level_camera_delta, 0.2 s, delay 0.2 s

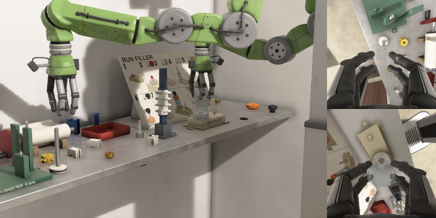R 143 341 1908, 0 100 0, 39 0 -92, 42, tips 18 -29 146, 18 29 146, -18 29 146, -18 -28 146. L -277 283 1372, 0 100 0, -50 0 87, 32, tips 18 24 146, 18 -24 147, -18 -24 147, -18 24 147. Base. Camera 466, 0 20 98, 100 0 0

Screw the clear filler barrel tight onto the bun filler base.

R500500500500606500485t500511496i500484495m500484496r500516495 L500500500500500500501t500500500i500500500m500500500r500500500 B500500500
